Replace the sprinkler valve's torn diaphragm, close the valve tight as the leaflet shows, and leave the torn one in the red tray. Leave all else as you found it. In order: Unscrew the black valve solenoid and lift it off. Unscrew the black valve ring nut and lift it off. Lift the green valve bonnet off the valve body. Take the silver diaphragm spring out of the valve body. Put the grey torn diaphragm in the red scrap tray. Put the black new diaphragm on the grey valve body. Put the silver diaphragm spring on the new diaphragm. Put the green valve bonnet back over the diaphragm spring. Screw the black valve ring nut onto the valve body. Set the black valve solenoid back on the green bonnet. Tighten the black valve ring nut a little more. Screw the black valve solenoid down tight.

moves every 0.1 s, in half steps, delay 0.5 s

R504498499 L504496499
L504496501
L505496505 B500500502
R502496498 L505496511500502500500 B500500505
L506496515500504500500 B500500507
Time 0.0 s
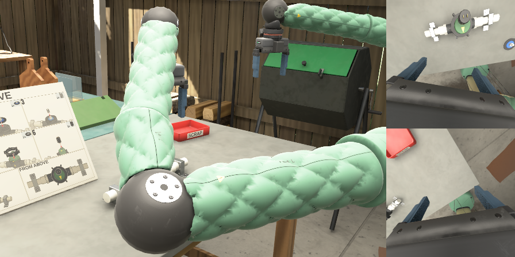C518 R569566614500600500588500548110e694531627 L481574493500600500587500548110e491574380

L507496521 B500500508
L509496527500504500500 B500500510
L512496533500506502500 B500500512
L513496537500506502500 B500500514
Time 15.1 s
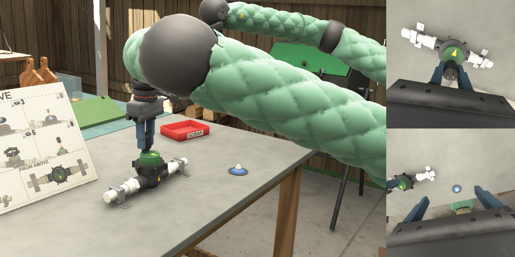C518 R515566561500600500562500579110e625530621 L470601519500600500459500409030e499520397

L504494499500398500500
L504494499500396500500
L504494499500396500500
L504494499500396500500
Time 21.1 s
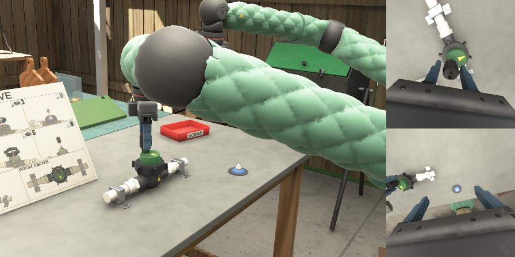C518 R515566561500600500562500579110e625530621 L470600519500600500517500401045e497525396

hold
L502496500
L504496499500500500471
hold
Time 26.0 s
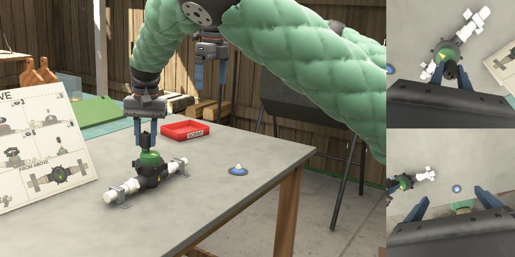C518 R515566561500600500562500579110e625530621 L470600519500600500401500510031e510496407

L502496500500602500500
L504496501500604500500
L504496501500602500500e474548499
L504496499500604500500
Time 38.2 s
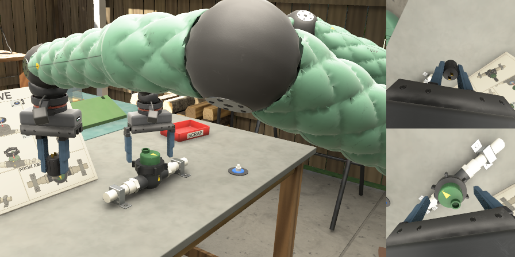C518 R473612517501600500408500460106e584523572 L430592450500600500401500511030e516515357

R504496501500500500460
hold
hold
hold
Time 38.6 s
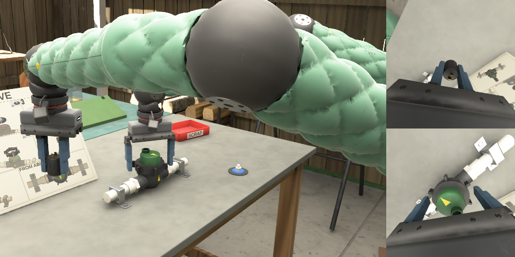C518 R473616517501600500408500460106e583525572 L430591450500600500401500511030e516515357

hold
hold
hold
hold
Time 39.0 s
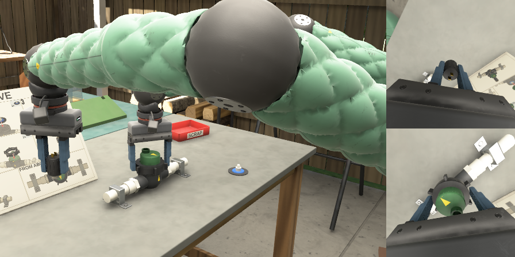C518 R473616517501600500408500460081e583525572 L430591450500600500401500511030e516515357

R504496501500458500500
R504496501500416500500
R504496501500400500500
R504496499500396500500
R504496499500394500500
R502496500500392500500e488542502
R502496500500394500500
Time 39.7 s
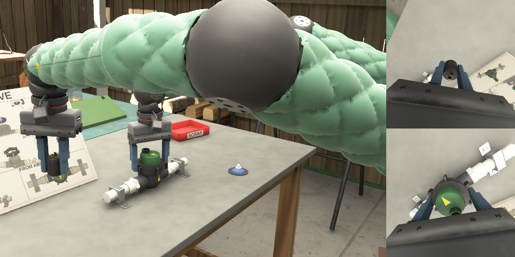C518 R473616517500600500419500441081e583526573 L430591450500600500401500511030e516515357

R502496500500396500500
R504496499498392500500
R504496499498394500500
R504496499500396500500
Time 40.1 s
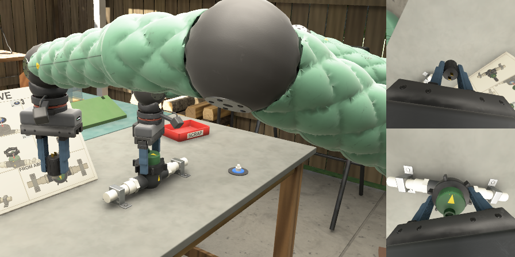C518 R473616517500600501495501400081e583534578 L430591450500600500401500511030e516515357

R504496499500396500500e485534492
R504496498500394500500
R504496498500392500500
R504496498500396498500
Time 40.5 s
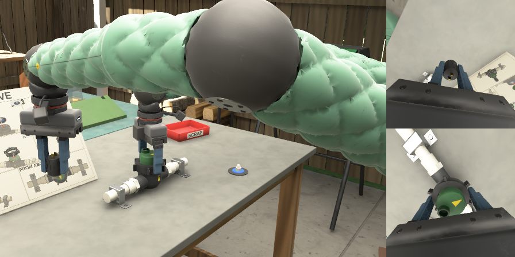C518 R473616517500600501560501420081e583538580 L430592450500600500401500511030e516515357

R504496498500394498500
R504496498500394498500
R504496499500394498500e489528489
R506496499500396498500
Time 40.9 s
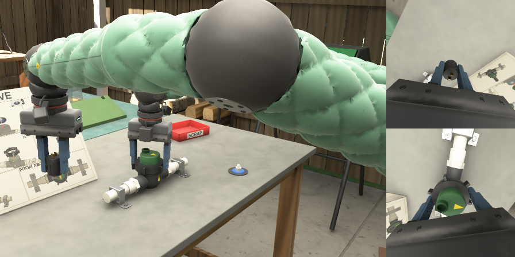C518 R473616517499600501600501496081e582544582 L430591450500600500401500511030e516515357

R506496499500394498500
R506496499500394498500
R506496499500394500500
R506496499500412500500
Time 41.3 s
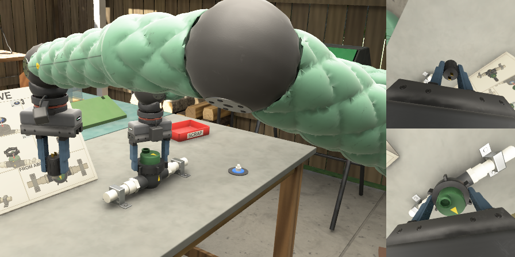C518 R473615517499600500573500569081e582549583 L430591450500600500401500511030e516515357

R506496499500432500500
R506496499500462500500
hold
hold
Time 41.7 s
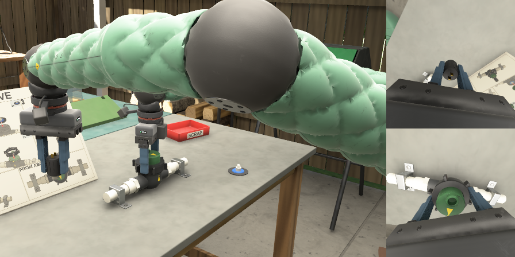C518 R473615517500600500512500599081e582552584 L430592450500600500401500511030e516515357

hold
R504496499500500500500
hold
hold
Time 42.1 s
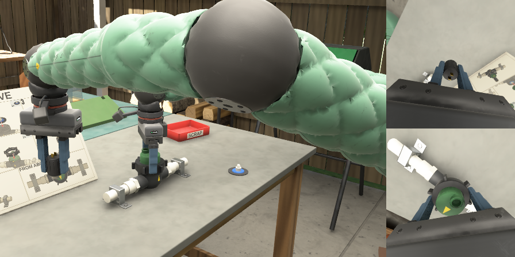C518 R473615517499600500470500595081e582554585 L430591450500600500401500511030e516515357

hold
R504496499500500500500
hold
hold
hold
R504496499500500500529
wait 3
R502498502500510500500
R504496501500546500500
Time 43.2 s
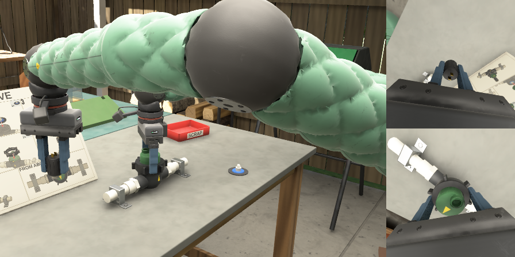C518 R473615517499600500470500595081e582554584 L430591450500600500401500511030e516515357

R504496499500582500500
R504496499500596500500
R504496499500600500500
R504496501500602500500
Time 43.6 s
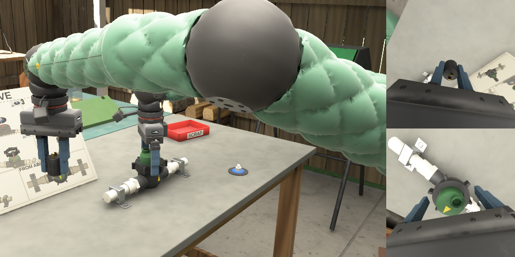C518 R473615517500600500470500596110e582554584 L430591450500600500401500511030e516515357

R502498502500604500500e490494481
R502496500500604500500
R502494500500604500500
R504496499500602500500
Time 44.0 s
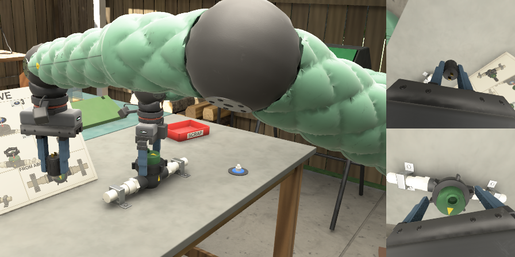C518 R473615517500600500529500596110e582553584 L430591450500600500401500511030e516515357

R504498499500602500500
R504498499500604500500e492492481
R502496502500604502500
R502494500500602502500
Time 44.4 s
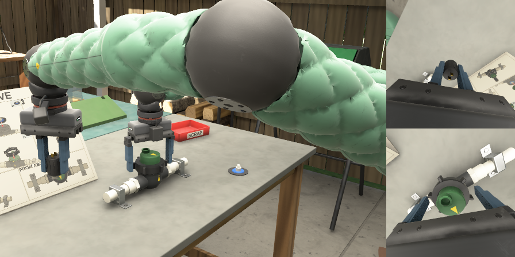C518 R473615517500600500588500548110e582549583 L430591450500600500401500511030e516515357

R504496499500602500500
R504496499500602500500
R502496500500602500500
R504498499500604500500e489488475
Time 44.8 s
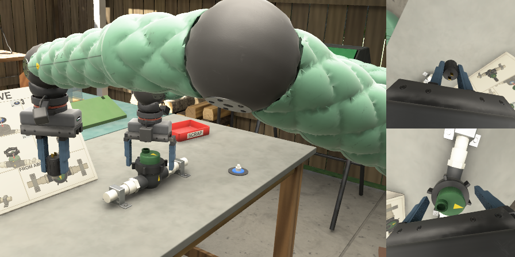C518 R473615517500600500593500463110e582544582 L430591450500600500401500511030e516515357

R504496499500602502500
R504494499500602502500
R502496502500602500500
R502496502500602500500
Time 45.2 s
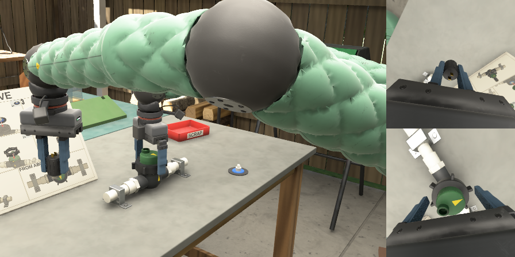C518 R473615517500600500550500413110e582541581 L430591450500600500401500511030e516515357

R502496502500604500500
R504496499500604500500
R504496499500602500500e488486469
R504496499500604500500
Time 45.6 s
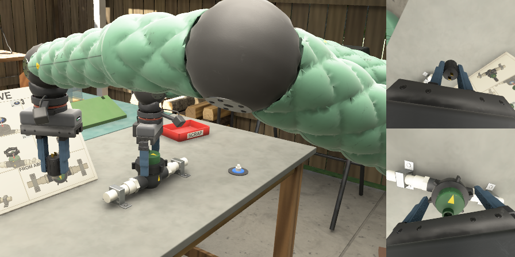C518 R473615516500600500467500406110e583534578 L430591450500600500401500511030e516515357

R502496500500600500500
R502498502500584500500
R502496502500564500500
R504496501500536500500
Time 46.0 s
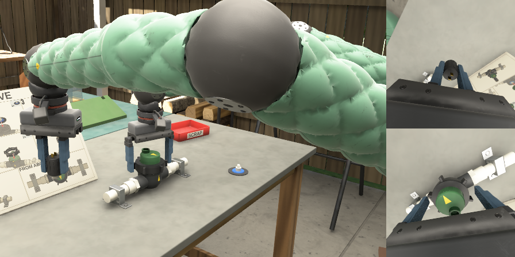C518 R473615517500600500415500448110e583530576 L430591450500600500401500511030e516515357

R504496499
hold
R502496500500498500460
R502496500500500500460
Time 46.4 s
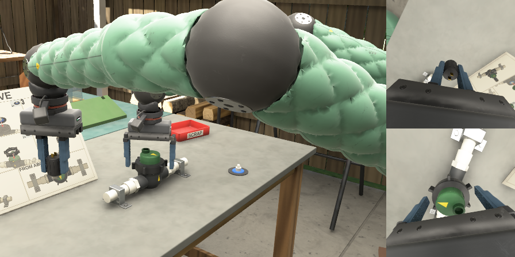C518 R473615517500600500401500517110e584523571 L430591450500600500401500511030e516515357

R504496499500500500460
R504498499500500502470
hold
hold
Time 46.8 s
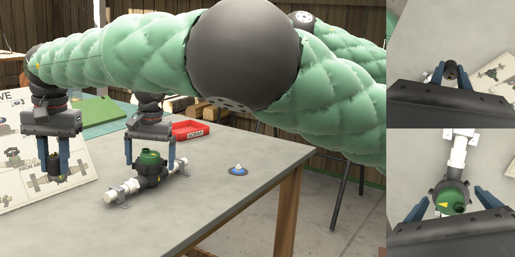C518 R473615517500600500402501522110e584522570 L430591450500600500401500511030e516515357

R504498501500490500500
R504496501500454500500
R504496501500420500500
R504496499500404500500
R504496499500396500500
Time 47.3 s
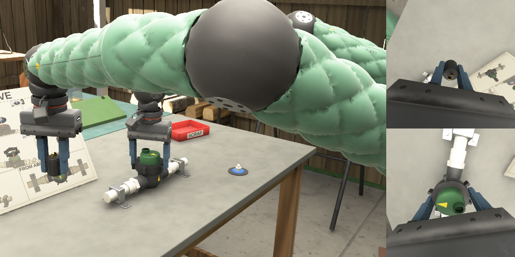C518 R473615517500600500403500522081e584522570 L430591450500600500401500511030e516515357

R504496499500396500500e487544506
R504496499500398500500
R502496500500396500500
R502496500498398500500
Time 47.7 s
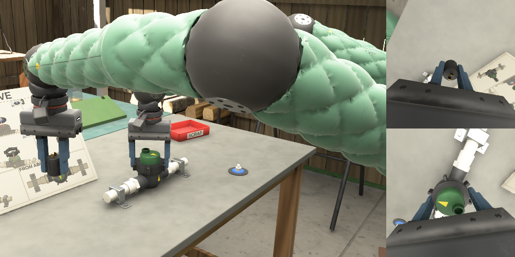C518 R473615517501600500402501482081e583527574 L430591450500600500401500511030e516515357

R502496500498398500500
R502496500500398500500
R502496500500396500500e487538496
R502496500498396500500
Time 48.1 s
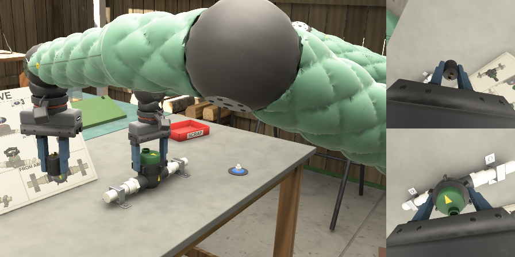C518 R473615517500600500443501418081e583533577 L430591450500600500401500511030e516515357

R502496498498396500500
R502496498500398500500
R502496498500398500500
R502496498498396500500e487534494
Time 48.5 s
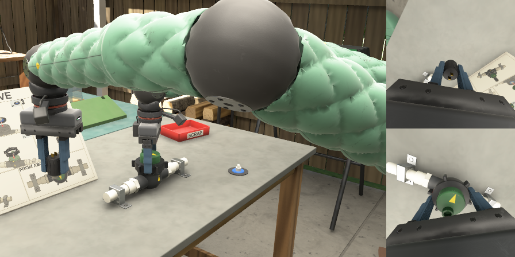C518 R473615517500600501506501400081e583538579 L430591450500600500401500511030e516515357

R504496498498400500500
R504496498498396500500
R504496498500396500500
R504496498500398500500
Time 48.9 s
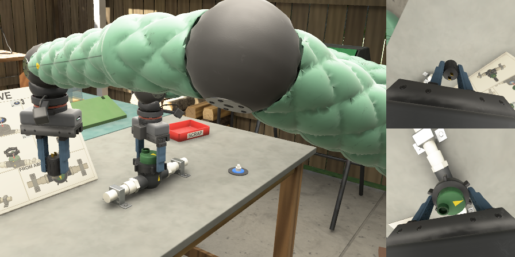C518 R473615517500600501574500433081e582543581 L430591450500600500401500511030e516515357

R504496498500398498500
R504496498500396498500e488526487
R506496497500398498500
R506496497500396498500
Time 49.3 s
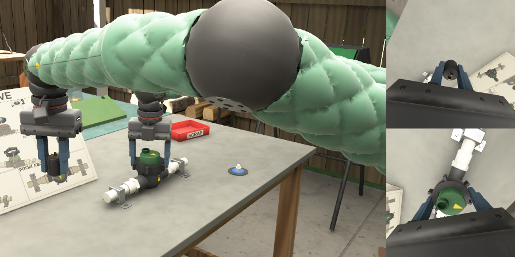C518 R473615517500600500599500514081e582548583 L430592450500600500401500511030e516515357

R506496497500396498500
R506496497500402498500
R506496499500418498500
R506496499500436500500
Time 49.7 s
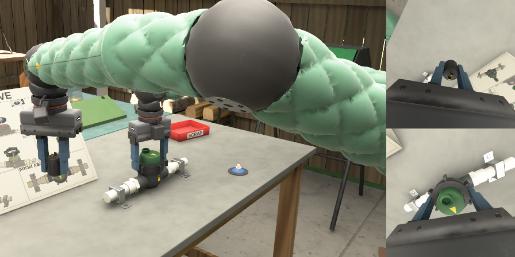C518 R473615517499600500569500572081e582550584 L430591450500600500401500511030e516515357

R506496499500464500500
hold
hold
R504496499500500500500
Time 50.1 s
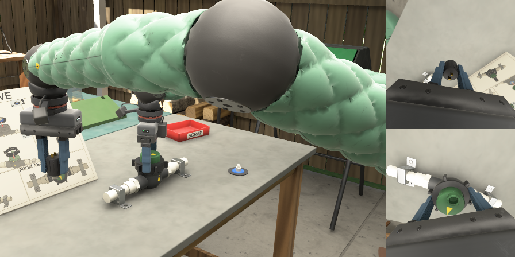C518 R473615517500600500492500600081e582554584 L430591450500600500401500511030e516515357

hold
hold
hold
hold
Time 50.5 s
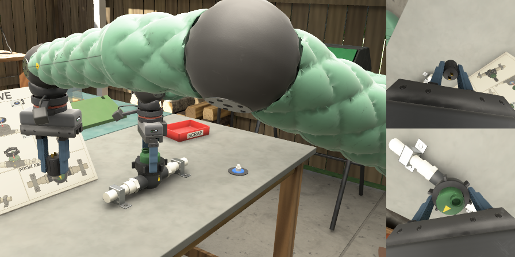C518 R473614517500600499470500595081e582555585 L430591450500600500401500511030e516515357

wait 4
R504496499500500500529
hold
hold
hold
R502498502500512500500
R504498501500550500500
R504496499500584500500
R504496499500598500500
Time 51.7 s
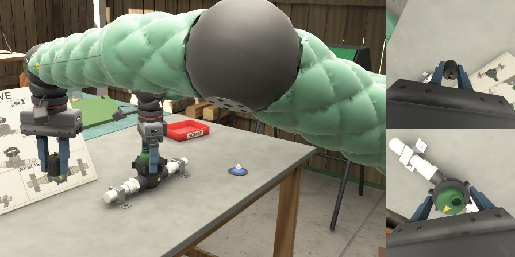C518 R473614517500600499470500595109e582555584 L430591450500600500401500511030e516515357

R504496499500602500500
R504496499500602500500
R502496500500602500500
R502496502500600500500e490494481
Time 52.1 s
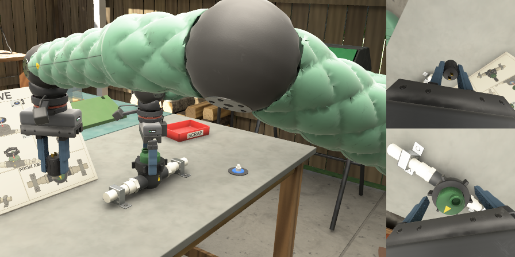C518 R473615517500600500494500600110e582554584 L430591450500600500401500511030e516515357

R504496501500602500500
R504496499500602500500
R504496499500602500500
R502496500500604502500
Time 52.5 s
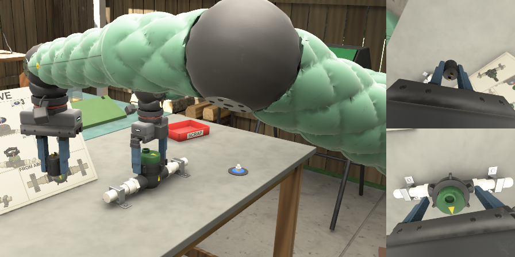C518 R473614516500600500558500582110e582552584 L430591450500600500401500511030e516515357

R502496500500602502500e492492483
R504496501500604500500
R504496501500604500500
R504498499500602500500
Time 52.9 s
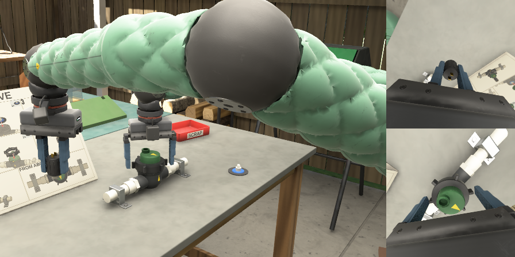C518 R473615517500600500600500509110e582548583 L430591450500600500401500511030e516515357

R502496500500602500500
R502496500500602502500e489490477
R504496499500600502500
R504496499500604500500
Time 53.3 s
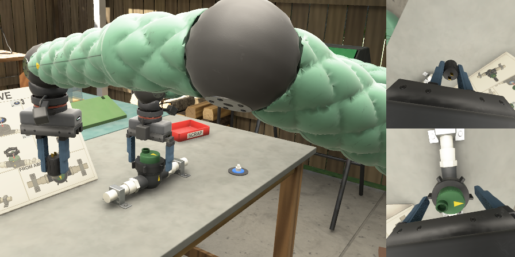C518 R473614517500600500578500437110e582544582 L430591450500600500401500511030e516515357

R502494500500602500500
R502496500500604500500
R504498501500602500500e489488475
R504496501500602500500
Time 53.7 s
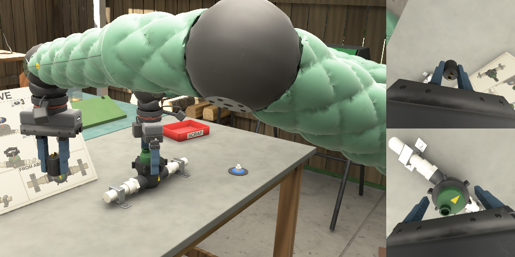C518 R473615517500600500511500401110e583539580 L430592450500600500401500511030e516515357

R504494499500602500500
R502496500500602500500
R502496502500598500500
R504498499500582500500
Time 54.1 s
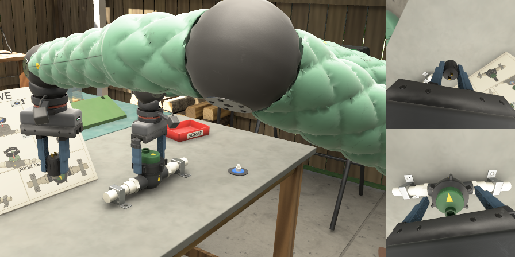C518 R473614516500600500447500415110e583536578 L430591450500600500401500511030e516515357

R504496499500560500500
R504496499500532500500
R502496502
hold
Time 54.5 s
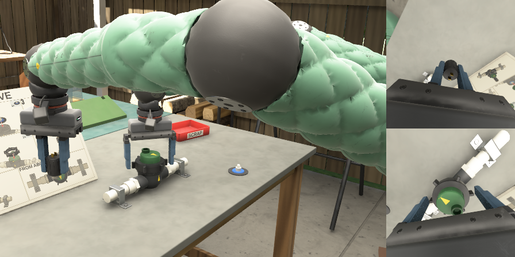C518 R473614517500600500403500476110e583529575 L430591450500600500401500511030e516515357

R502496502500500500460
R504496501500500500460
R504496499500500500462
hold
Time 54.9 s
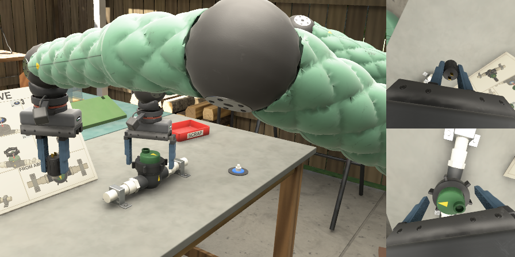C518 R473614517500600500402500522110e583526573 L430591450500600500401500511030e516515357

hold
hold
R504496499500486500500
R504496499500450500500
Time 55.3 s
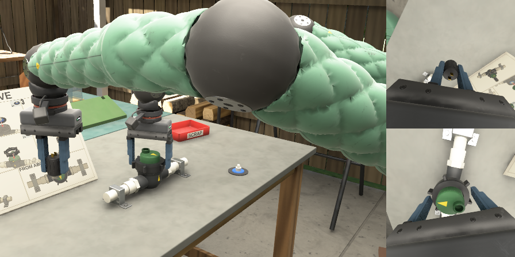C518 R473615517501600500403501522081e583526573 L430591450500600500401500511030e516515357

R504496499500416500500
R504496499500400500500e486544504
R504496499500398500500
R504496499500396500500
R504496499500396500500
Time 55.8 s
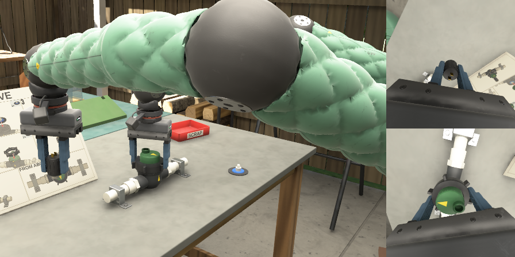C518 R473615517501600500401501514080e583527574 L430591450500600500401500511030e516515357

R504496499500396500500
R504496499498394500500
R504496499498398500500e488536498
R504496499500398500500
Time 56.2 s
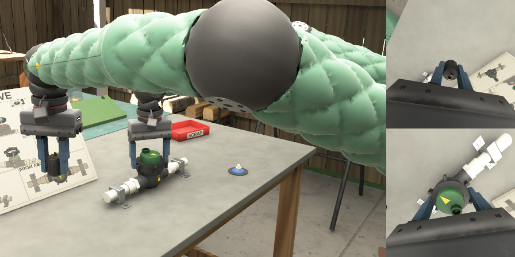C518 R473614517501600500417501444080e583533577 L430591450500600500401500511030e516515357

R504496499500396500500
R504496499500398500500 L504496499
R504496499500398500500
R504496499500398500500
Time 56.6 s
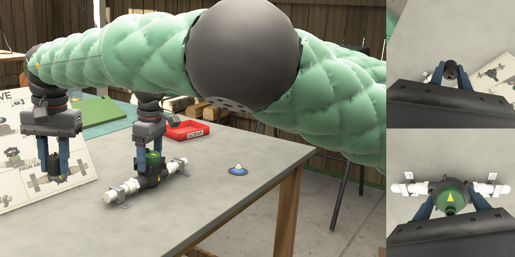C518 R473614517500600501479501402080e583538580 L430591450500600500401500511030e516515357

R504496499500396500500
R504496499500396500500
R504496499500398500500
R504496499500396500500e486526488
